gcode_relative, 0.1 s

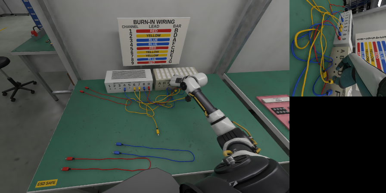R 552 -499 894, 44 -45 -78, 72 70 0, 9, tips 15 30 124, 15 65 125, 6 44 74, -10 40 66, -21 39 60. Base. Head -25 44. Camera 87 -40 1435, 62 -30 -73, -42 -91 2

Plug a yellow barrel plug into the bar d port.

G91 G1 X-2.4 Y1.2 Z-0.1 A-0.3 B-0.2 C-3.5 S9.6
